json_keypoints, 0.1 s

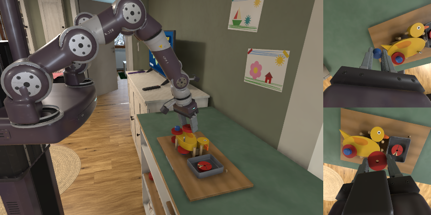R 542 19 174, 26 18 -95, 56 -83 0, 53. L 562 222 184, 29 2 -96, -29 -95 -11, 26. Base. Camera 375 -718 545, 6 93 -36, 100 -7 0
{"right": {"points": [510.3, -2.0, 288.2, 521.1, 49.3, 174.2, 561.9, -11.0, 174.2]}, "left": {"points": [527.3, 219.4, 298.3, 555.6, 200.2, 181.0, 568.8, 243.9, 186.0]}, "base": [0.0, 0.0, 0.000]}

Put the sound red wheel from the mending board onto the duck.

{"right": {"points": [499.8, 30.6, 288.3, 518.2, 75.9, 174.3, 547.7, 20.7, 174.3]}, "left": {"points": [527.3, 219.4, 298.3, 559.4, 212.4, 182.4, 565.1, 231.5, 184.6]}, "base": [0.0, 0.1, 0.000]}
